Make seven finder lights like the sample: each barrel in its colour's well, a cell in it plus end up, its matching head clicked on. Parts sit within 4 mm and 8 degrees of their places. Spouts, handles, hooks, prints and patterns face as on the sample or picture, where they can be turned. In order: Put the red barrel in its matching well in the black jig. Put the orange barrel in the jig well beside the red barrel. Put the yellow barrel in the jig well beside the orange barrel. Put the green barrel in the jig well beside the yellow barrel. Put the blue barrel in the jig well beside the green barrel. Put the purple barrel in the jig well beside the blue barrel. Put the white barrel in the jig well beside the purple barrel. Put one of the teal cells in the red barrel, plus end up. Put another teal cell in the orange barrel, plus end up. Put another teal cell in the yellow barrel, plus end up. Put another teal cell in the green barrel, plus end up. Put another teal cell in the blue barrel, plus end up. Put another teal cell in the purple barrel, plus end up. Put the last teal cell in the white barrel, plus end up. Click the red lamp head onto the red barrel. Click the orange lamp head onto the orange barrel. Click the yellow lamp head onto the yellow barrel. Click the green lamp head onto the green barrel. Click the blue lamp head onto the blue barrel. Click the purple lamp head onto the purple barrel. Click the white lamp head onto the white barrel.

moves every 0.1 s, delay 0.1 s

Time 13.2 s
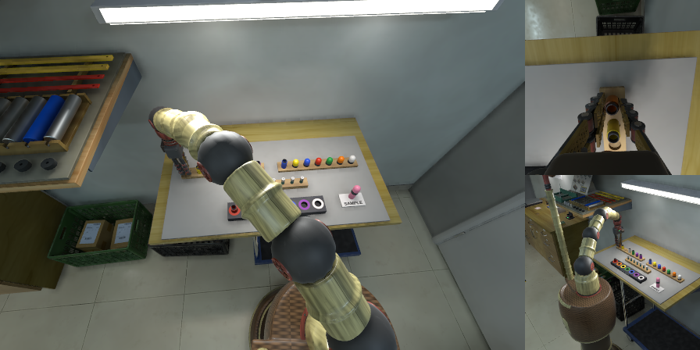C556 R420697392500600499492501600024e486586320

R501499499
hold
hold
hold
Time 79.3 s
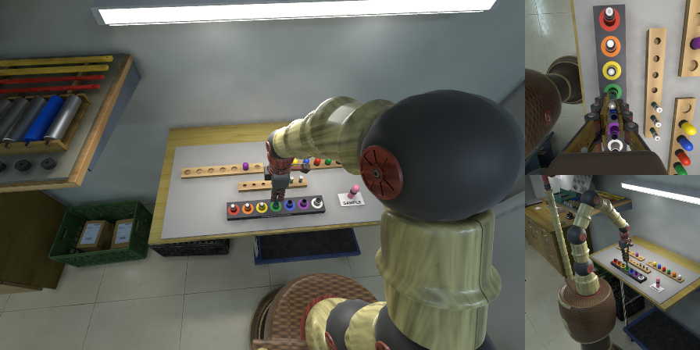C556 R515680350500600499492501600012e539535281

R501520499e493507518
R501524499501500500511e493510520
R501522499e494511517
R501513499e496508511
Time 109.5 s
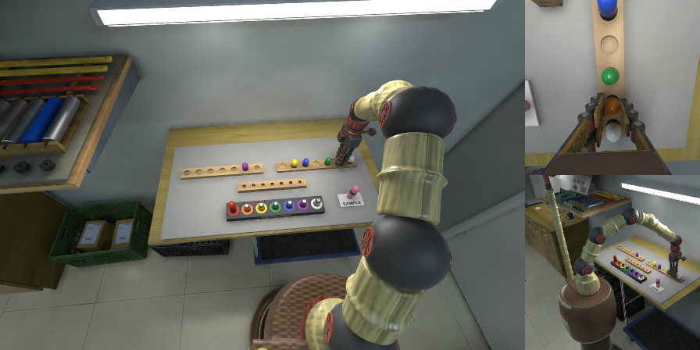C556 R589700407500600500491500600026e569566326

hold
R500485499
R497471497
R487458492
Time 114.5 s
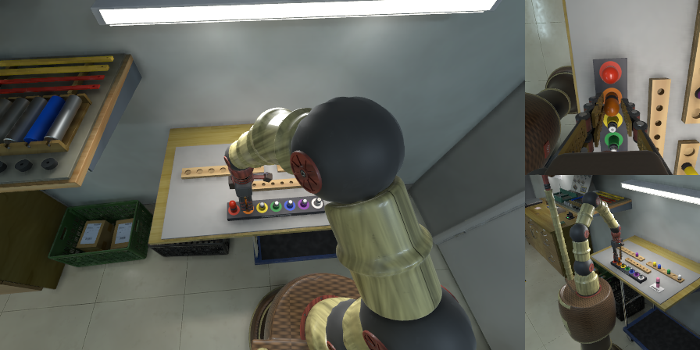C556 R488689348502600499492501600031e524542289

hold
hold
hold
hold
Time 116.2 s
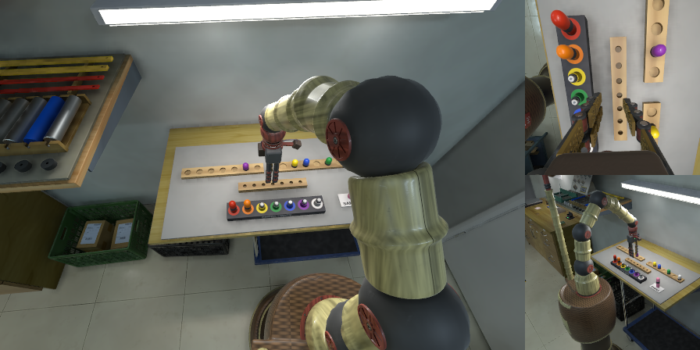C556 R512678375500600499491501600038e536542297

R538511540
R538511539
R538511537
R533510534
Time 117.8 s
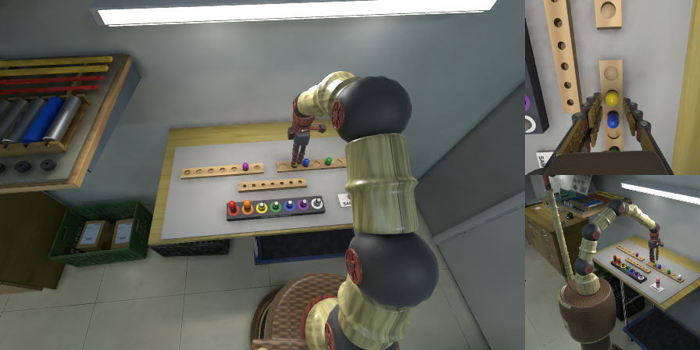C556 R538692403501600499491501600038e545557320

R501518500500500500462
R501511498
R501505498
hold
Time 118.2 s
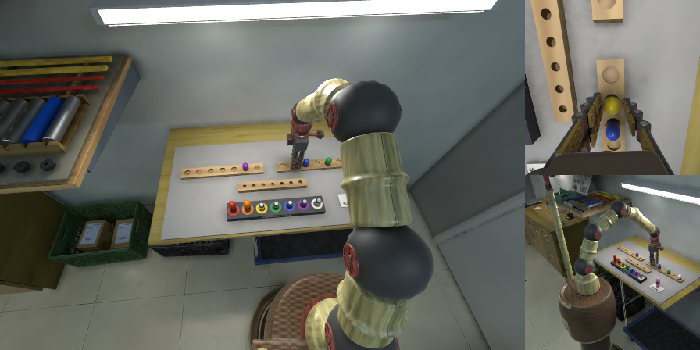C556 R538699403501600499491501600038e544561323

hold
hold
hold
hold
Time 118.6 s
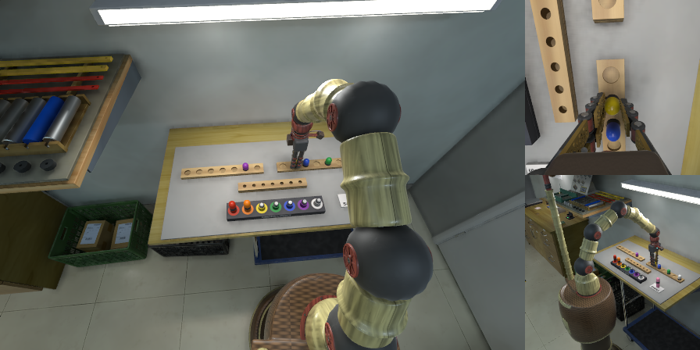C556 R538699403501600499491501600026e544562323

hold
R500488498
R498477495
R489471482
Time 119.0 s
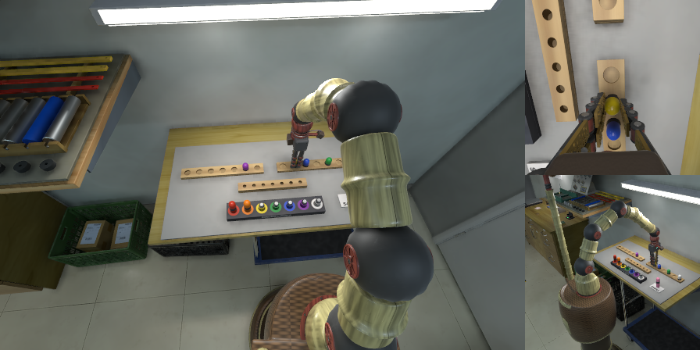C556 R538697403501600499491501600025e544561322

R479476466
R472483456
R470489453
R470493454
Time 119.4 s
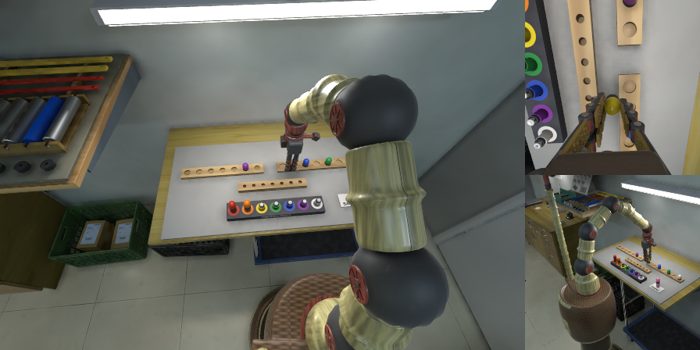C556 R529689390501600500492500600025e541552312

R470493454
R470493454
R470492453
R470493452
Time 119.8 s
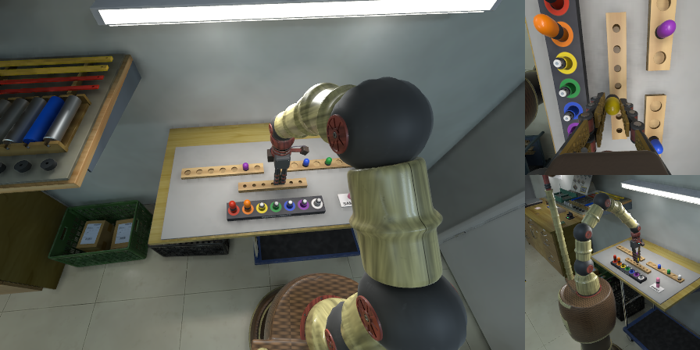C556 R517686372501600500492500600025e537545300

R470493453
R473493459
R478494466
R484496475
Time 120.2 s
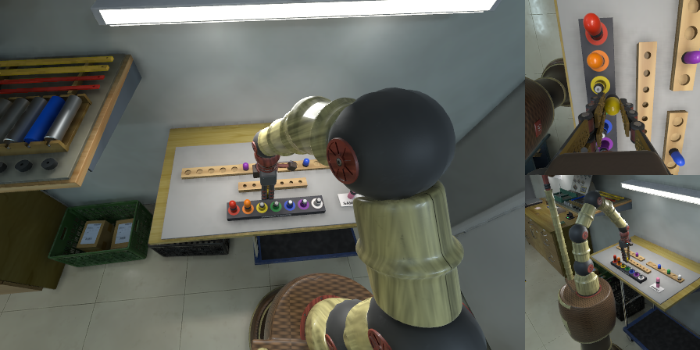C556 R506684355501600500491500600025e534540288

R490497483
R496497492
hold
hold
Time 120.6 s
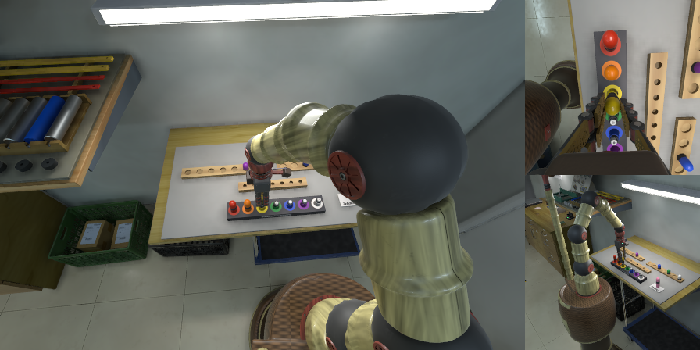C556 R502683349501600499491501600025e533538284

Re498497505
hold
hold
R500498499
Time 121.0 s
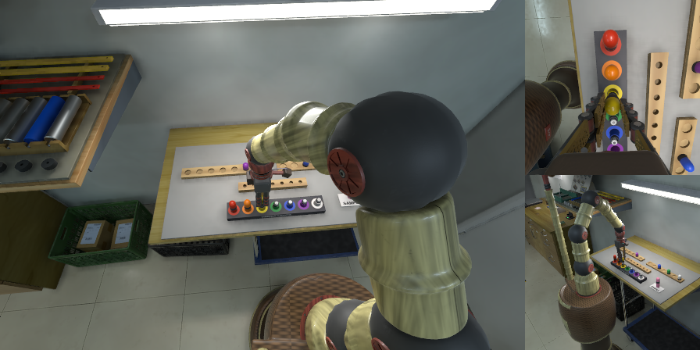C556 R502684349501600499491501600025e533538284

R500501499
R500506499
R501511499
R501513499
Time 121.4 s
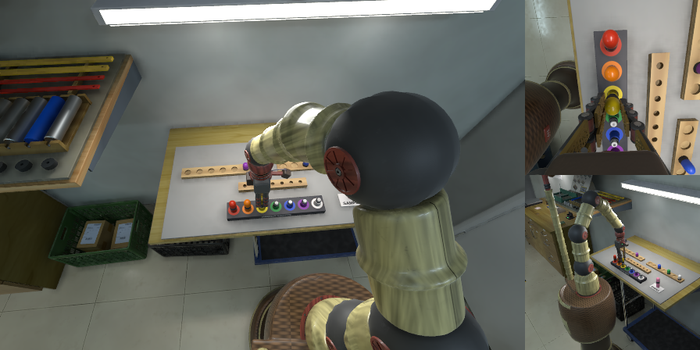C556 R502685349501600499491501600025e532538285

R501514499
R501514499
R502516498
R501514498
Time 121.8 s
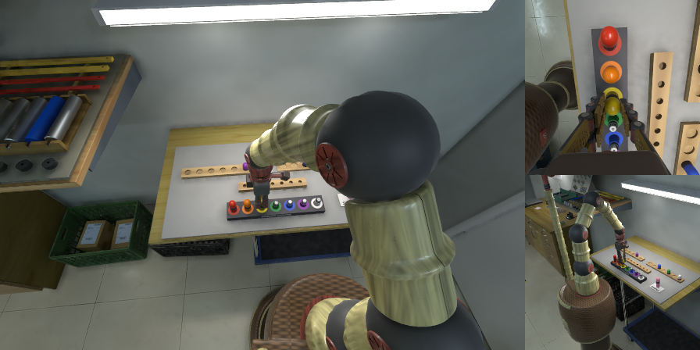C556 R501689350501600499492501600025e530540289

hold
hold
hold
R502505498501500501513
R502500498
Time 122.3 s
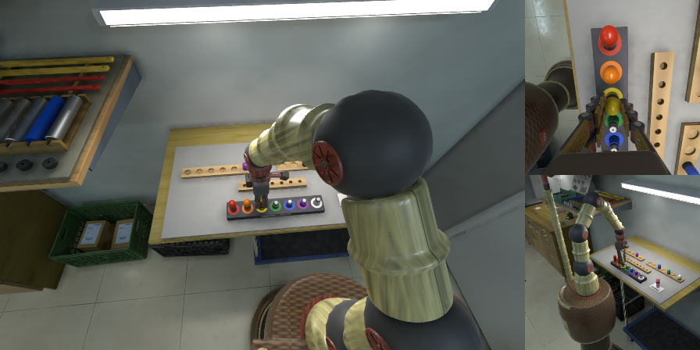C556 R501690351501600499492501600025e529541291

R502499498
hold
R502499497
R501497497
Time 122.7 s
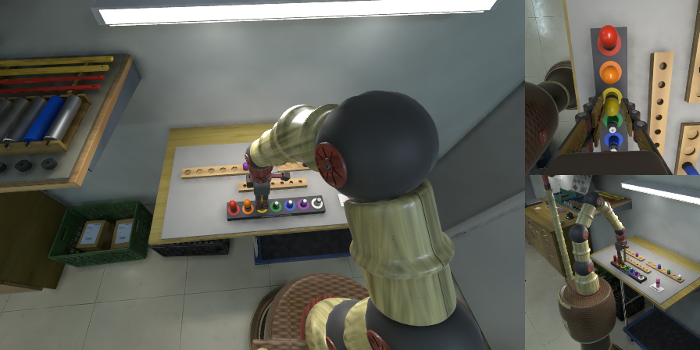C556 R502690349501600499492501600036e531540288

hold
hold
hold
R501487500
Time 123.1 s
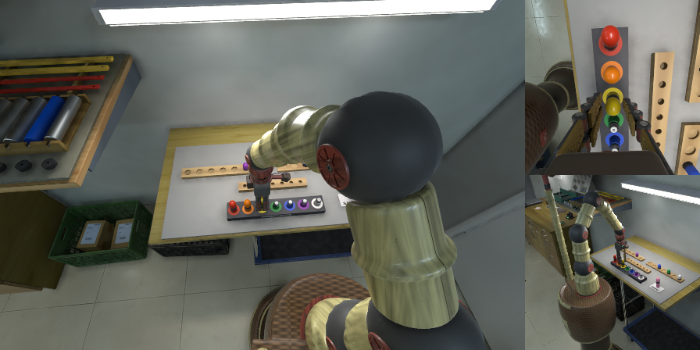C556 R502689349501600500492501600038e531540288

R502474500
R506458503
R514455507
R527470518
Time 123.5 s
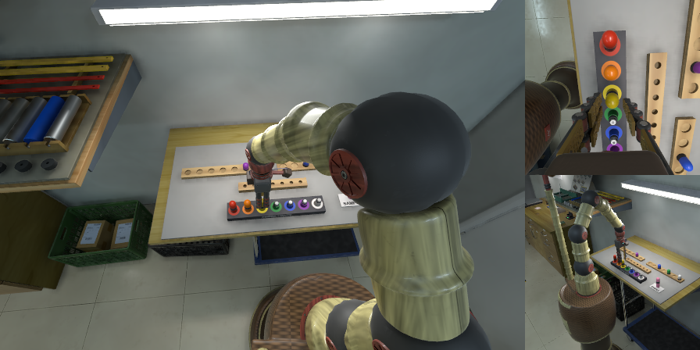C556 R502681349501600500492500600038e534537282

R539492528
R545508534
R546510536
R547510534
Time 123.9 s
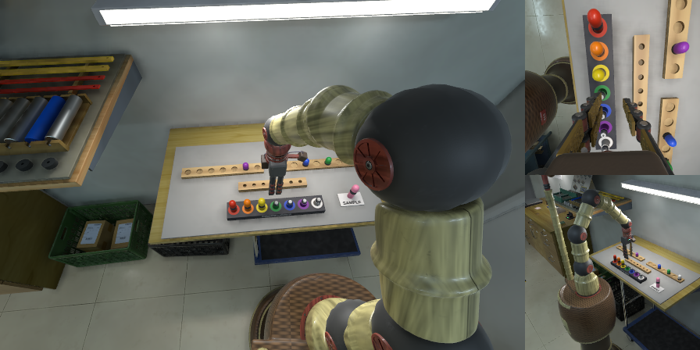C556 R515675360500600499492501600038e539536285

R547509532
R547509532
R547510533
R547510534
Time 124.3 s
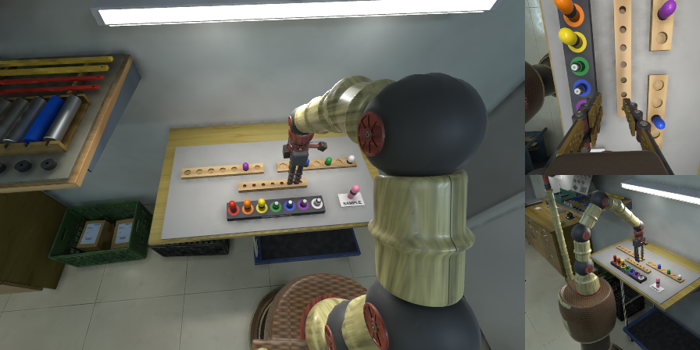C556 R533679373500600499492501600038e544540295

R547510534
R546510534
R546510533
R546510533
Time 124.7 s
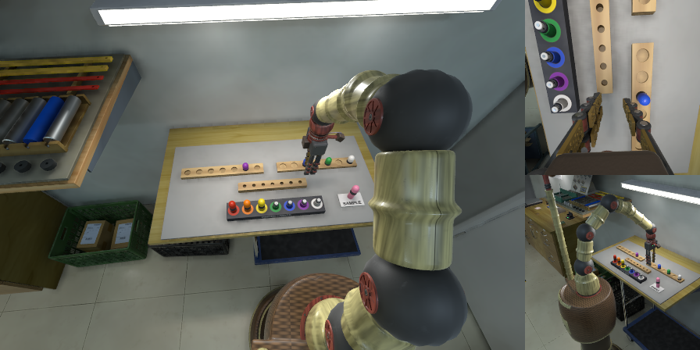C556 R549683385500600499492501600038e551546306

R546510533
R542509530
R536508525
R526505518
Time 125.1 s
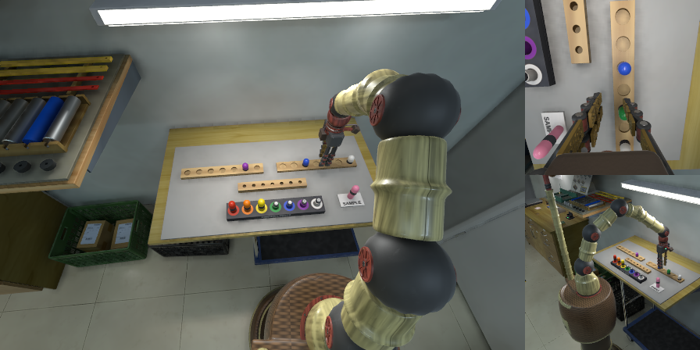C556 R569688400500600499492501600038e559555317

R517502511
R508500504
hold
hold
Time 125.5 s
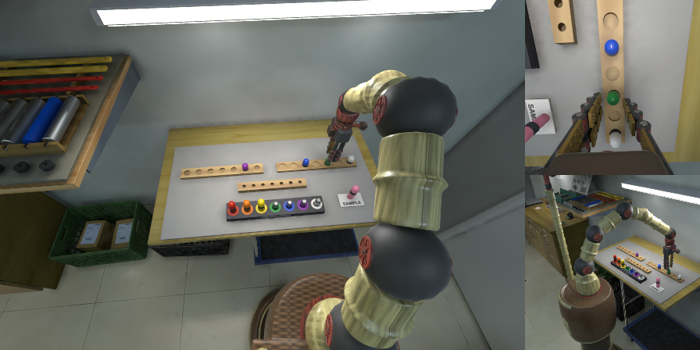C556 R576689405500600499492501600038e562559321

hold
hold
R500499499
R499499499
hold
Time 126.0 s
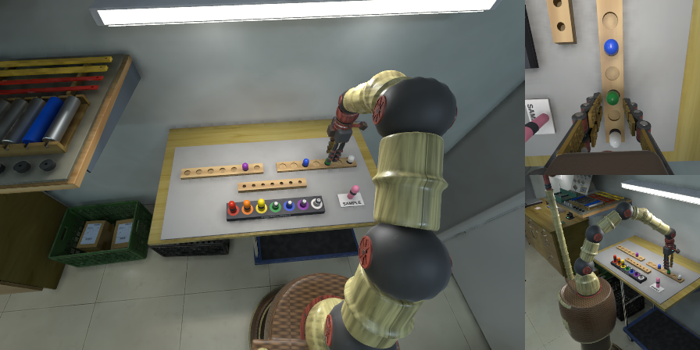C556 R576690406500600500492500600038e562559321

R500499499
hold
hold
R501508499
R501518499
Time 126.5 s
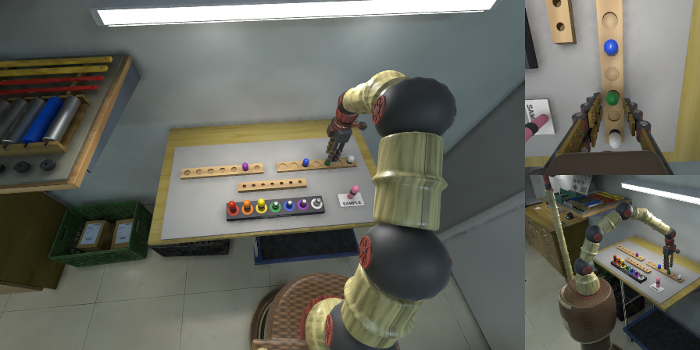C556 R576690406500600500492500600038e562559321

R500523498
R500519500500500500462
R500511499
R500505498
